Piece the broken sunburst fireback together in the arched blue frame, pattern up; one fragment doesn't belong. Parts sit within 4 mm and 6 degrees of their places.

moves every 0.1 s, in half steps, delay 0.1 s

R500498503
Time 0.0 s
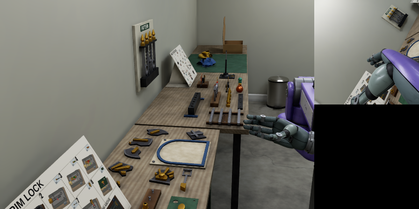C518 R563592471407483468470490595093t515490622i521603619m504605623r487605619l472601598e623606485

R500494503
R500484503e500486497
R501470502e500472497
R501456502e500458497
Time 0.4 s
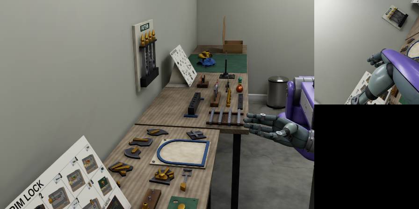C518 R563589471407483468470490595093t515490622i521603619m504605623r487605619l472602598e623603486

R500444503e500448497
R498442501e499446498
R498446501e500448497
R501450502e500452497
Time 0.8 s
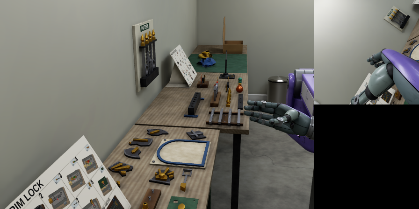C518 R563579471407483468470490595093t515490622i521603619m504605623r487605619l472602598e623593485

R500450503e502452499
R500448503e499450498
R500448503e499450498
R500448503e500450497
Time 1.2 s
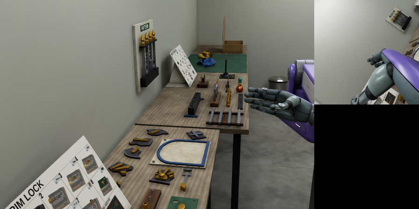C518 R563569471407483468470490595093t515490622i521603619m504605623r487605619l472602598e623584485

R500448503e500450497
R500450503e500452497
R500460503e500460497
R501472502e500472497
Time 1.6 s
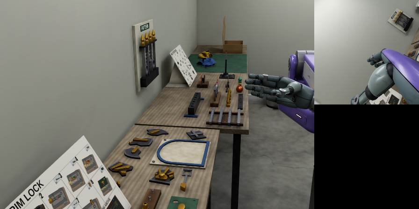C518 R563560471407483468470490595093t515490622i521603619m504605623r487605619l472602598e623574486

hold
hold
hold
hold
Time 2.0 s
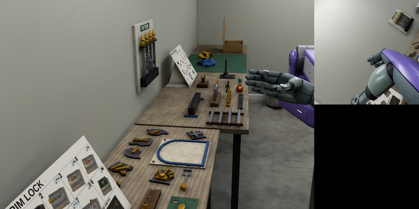C518 R563558471407483468470490595093t515490622i521603619m504605623r487605619l472602598e623573485

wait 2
Rm500498500
Ri498500500m500480500r500490503l500497501
Ri496500500m500457492r500466500l501481506
Ri495500499m502441473r502438482l505453501
Rm502454468r503441465l509439479
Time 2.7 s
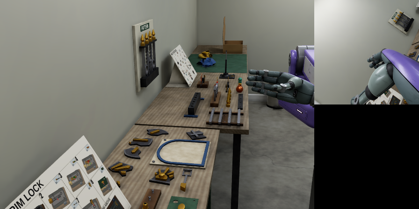C518 R563558471407483468470490595084t515490622i519603619m504575620r487584623l472591603e623573485

Rm502475477r504461459l509452470
Rm501492490r503485473l506476472
Rm501496492l503493485
Rt500501500i500499500r500499495l502498493
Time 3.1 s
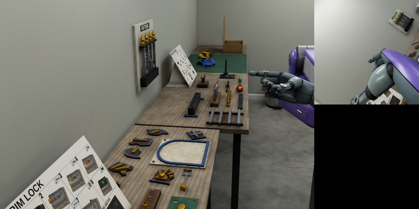C518 R563558471407483468470490595066t515490622i516603619m506539593r491532581l480534575e623573485

R490498502504498499500t500504500i499496501
R475498503509496499500t500508500i499494502m500499499
R446496503522492499500t500510500i500492503
R420492505535488498500t500510499i500491502
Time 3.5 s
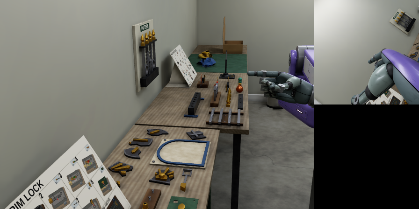C518 R560558471407484466468486594057t515496622i515599620m507537587r491532578l482532571e620573487

R398494511549484497500t500510495i500493501
R387496513561480496500t500511488i500492494
R383504518568480499500t500508489i500494493
R387510520572480501500t500502496i500495493
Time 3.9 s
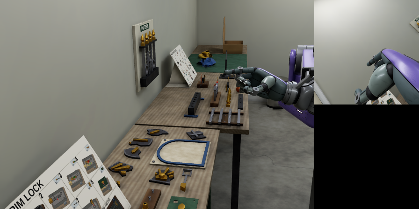C518 R541558471412500453458457580038t515510614i515588619m506536587r491532578l482532571e604573499

R394520523572480501500t500501499i500496495
R398528525573480500500t500506498i500494500m500499498r500499498l501500499
R403538529573482500500t500501498i500499498m499500500r500499500l501500500
R407544531573482500500t500503499i500498500m500500499r500499499
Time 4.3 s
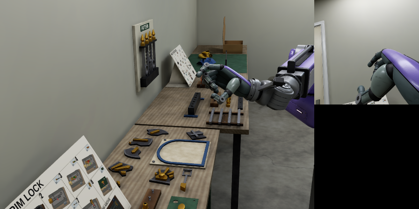C518 R520563475418523448450426546030t515514611i515582614m506536586r491531578l482532570e587574513

R412552535572482501500t500505500i501494499m500499497r500499496l501499497
R413558539572480501500t500498501i500502499m500500499r500500499l501500499
R415566545569480501500t500497500i500502498m500500501l500501501
R416572551568480499500i499504498r500501502
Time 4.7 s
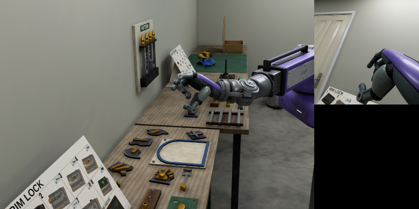C518 R503574481423546455449414501028t515515611i516580613m506536585r491531576l482532568e571575526

R420578556565480498500m500501502
R420580561564478497500
R422582567561476496500l501500501
R424584573557476494500
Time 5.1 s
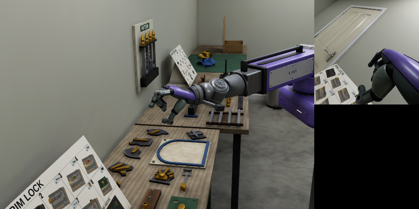C518 R488590491429563468451424458032t515512610i515583611m506536587r491532578l481533570e554578537

R427588581553476495500
R430588585550474494500
R434586590549474493500
R438584592545474491500
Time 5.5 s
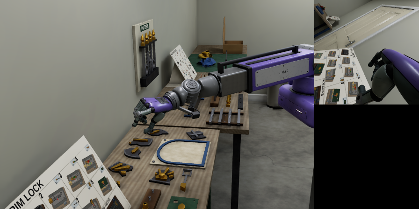C518 R474607506436574480459445427033t515512610i515583611m506537587r491532579l482532571e536582550

R441584597542472490500
R445584602538472488500
R448580607535470488500
R452578609532470487500
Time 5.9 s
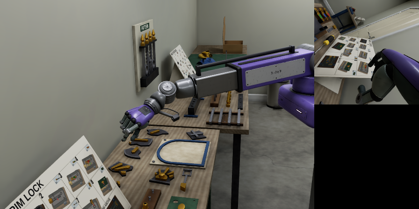C518 R464623523442581490470467410033t515512610i515583611m506537587r491532579l482532571e522586561

R456578614528470485500
R461578618526470484500
R465574620521470485500
R470572624519470485500
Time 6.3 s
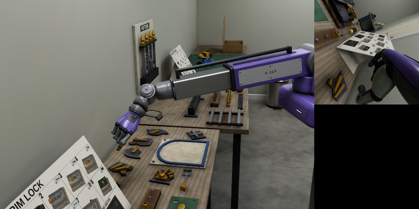C518 R454640547452588495490489401033t515512610i515583611m506537587r491532579l482532571e500594582

R476566615516472484500
R480558604514476485500
R487542580509482489500
R493526556504488492500
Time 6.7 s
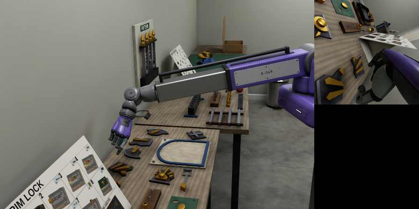C518 R449653568462592496508499400033t515512610i515583611m506537587r491532579l482532571e487602599

R500510527502494496500
hold
R501500502
hold
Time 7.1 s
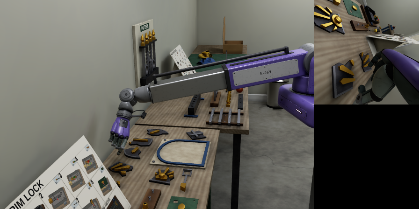C518 R449656574464593496512500401033t515512610i515583611m506537587r491532579l482532571e485603602

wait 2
R503496500
R503494500
hold
R503496500
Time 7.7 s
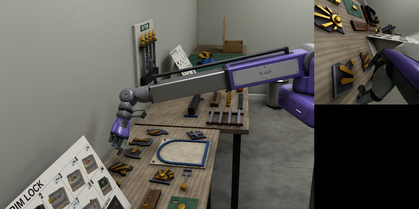C518 R449656574464593496512501401033t515512610i515583611m506537587r491532579l482532571e485602602

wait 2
R505514504
R506534505500500497500
R505550507
R503554505
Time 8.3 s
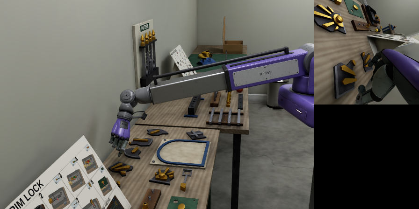C518 R450660574465594496512501401033t515512610i515583611m506537587r491532579l482532571e485607602

R503556505500502500500
R505556504
R504544502
R503532500502500499500
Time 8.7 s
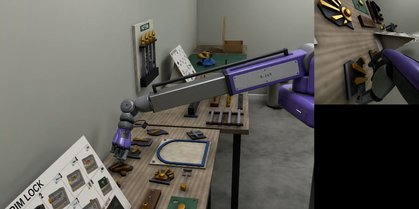C518 R450671575466594497511501401033t515512610i515583611m506537587r491532579l482532571e485617603

R503518500
R500514500
R501510502
R500510500t500501498i500499498
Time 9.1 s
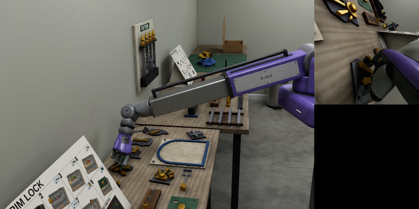C518 R450675575466594498511501401032t515513610i515583611m506537587r491532579l482532571e485619602

R500512500t501505496i501496494
R498514501t502505497i502495495
Rt502505498i501494497
R500506503500500500500t501505498i501494499
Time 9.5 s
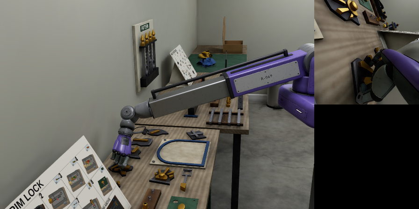C518 R450676574466594497511501401027t515517606i516581605m506537587r491532579l482532571e484621602

R501506502i501494500
Rt501500500
Rt501506499i501493498m500499498r500499498l501500499
Rt501512497i502486496m500498496r500499496l501499496
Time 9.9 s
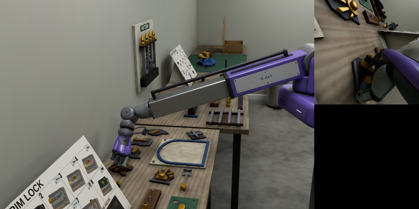C518 R449677575466594497511500401024t516519606i516579605m506536587r491532578l482532570e484621603

Rt502518495i503482493m500498496
Rt502518495m500498496r500499496l502499496
Rt502518495i503482494m500498496r500499496l502500496
Rm501498496r500499496l502500496
R502502499m501499496r500499496l501499496
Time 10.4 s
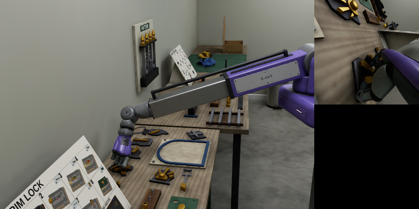C518 R449677575466594497510501401021t516520606i516578604m506533580r492530573l484531564e484621602

R502500499m500499496r500499496l500499496
R500494500t502518494m500499496r500499496l500499496
R500488500m500499496r500499496
R501480502m500499496r500499496l501500498
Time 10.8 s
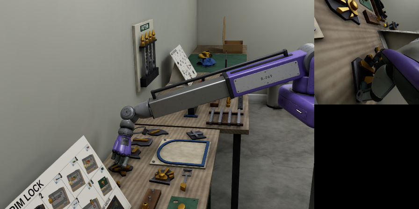C518 R449676575466594498510501401020t516520607i517577605m507532576r492529569l483530559e484620602

R503472500t502519493m500500496r500500496
R503464500
R503460500t501519492m500501498r500500497l500501499
R503456500m500501498r500500497
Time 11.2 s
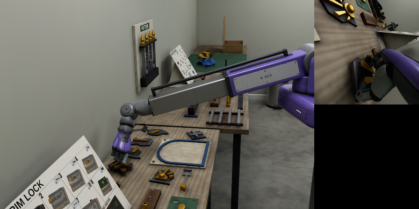C518 R449671575466594497511501401020t517520607i517577605m507532572r492529566l484530557e484616602

R503456500
R501462502
R501470502
R501478502
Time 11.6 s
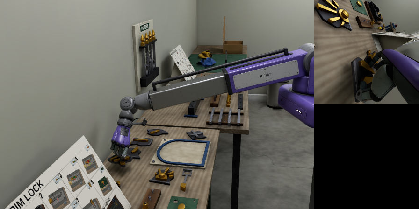C518 R449665575466594497511501401020t517520607i517577605m507533570r492529565l483531556e485610602

R503484500
hold
hold
hold
R514494502500502500500
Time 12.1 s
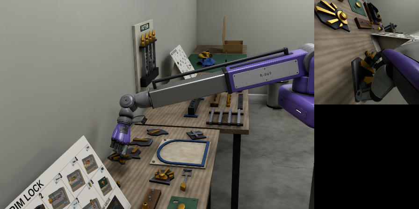C518 R449663575466594497511501401020t517520607i517577605m507533570r492529565l483531556e485609602

R528492505500508500500
R552488508500522500500
R565488508500538500500
R573488507500552500500
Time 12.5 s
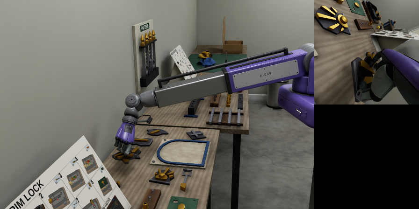C518 R457662576466594502498501400020t517520607i517577605m507533570r492529565l483531556e496607602

R573488507500560500500
R572488508500564500500
R566490507501564502500
R563492507501564502500
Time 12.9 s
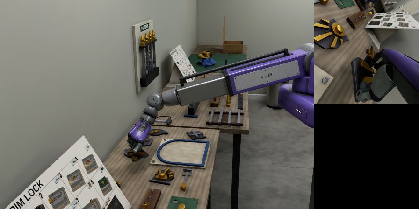C518 R471661578470594516458501409020t517520607i517577605m507533570r492529565l483531556e519606597

R561492506503564500500
R559492507502566499500
R557492504502566499500
R555494505500566500500
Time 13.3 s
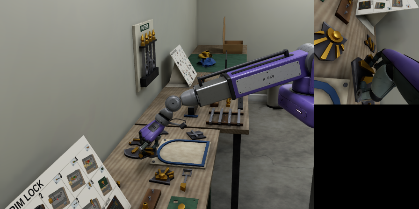C518 R482661580480594528423502436020t517520607i517577605m507533570r492529565l483531556e536604588

R555494505500564500500
R553494507502564499500
R553494509502566499500
R551496510503566498500
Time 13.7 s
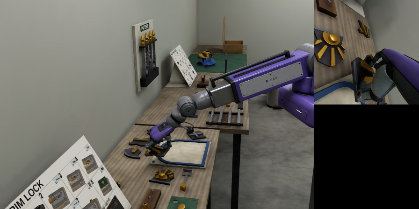C518 R493660581493594533404502473020t517520607i517577605m507533570r492529565l483531556e546604579

R551498510503566498500
R550498509503566498500
R550498509502566499500
R551498510502568499500t500519491i503483495r500500498
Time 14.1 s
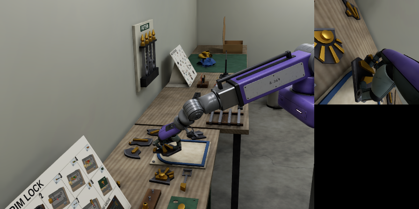C518 R503661583508594533401503517020t517520607i517577605m507533570r492529565l483531556e550604571

R550500512502566499500
R550502512502566496500
R550504512502566496500
R552506512502568496500
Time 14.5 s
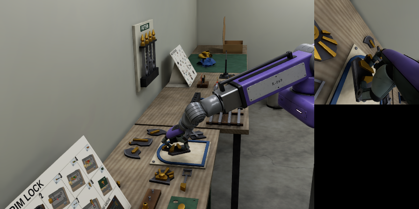C518 R513662584522594527418504556020t517521607i518578606m507533570r492528564l483531556e550605565

R551510513500566497500
R547514511500560497500
R541518510500550497500
R533518509500536497500
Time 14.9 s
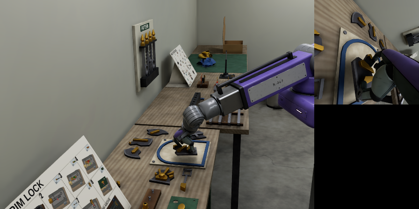C518 R522665586531594516446504584020t517521607i518578606m507533570r492528564l483531556e548607564

R522516507500520497500
R510508503500508497500
hold
R503498500
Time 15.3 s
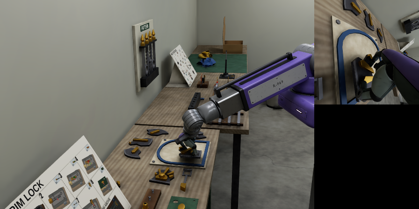C518 R525668586533593513454504589020t517521607i518578606m507533570r492528564l483531556e547610564

hold
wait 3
R500496503
hold
hold
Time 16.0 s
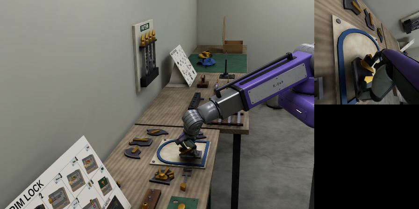C518 R525668587534593513454504589020t517521607i518578606m507533570r492528564l483531556e547610564

hold
R502498499504504499500
R502502496507508500500
R500508497
R502512499
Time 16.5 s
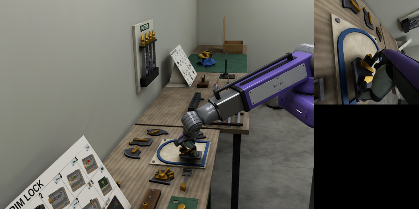C518 R525669586534593515457502590020t517521607i518578606m507533570r492528564l483531556e546612562

R501512502
R501510502
R501508502
R501508502
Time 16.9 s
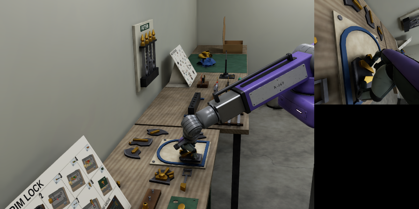C518 R525672586534593515457502590020t517521607i518578606m507533570r492528564l483531556e546614562

R501508502
R502504499
R504502495
R505498494
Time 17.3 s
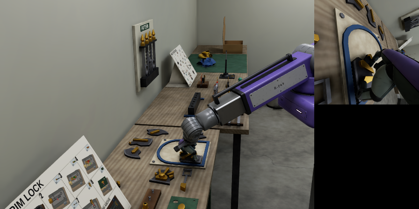C518 R526674586534593515457502590020t517521607i518578606m507533570r492528564l483531556e546616562

R505498494
R505500497t501514494i501486495
Rt500505498i500495499r500500499
Rt500499500i500500501r500500501l501500500
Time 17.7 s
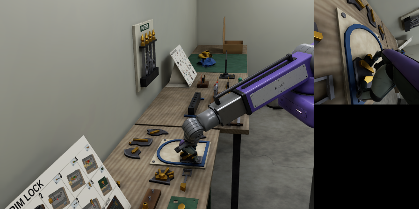C518 R526674585534593515457501590020t517521606i518580606m507533570r492528564l483531556e547616561

R503498500500502500500i500500502r499500500l500500499
Rt500499501i500500503r500500499l499500500
R503500500t500499501i500500503r500500499l500500501
Rt499497501i499502506l500500501
Ri499503507
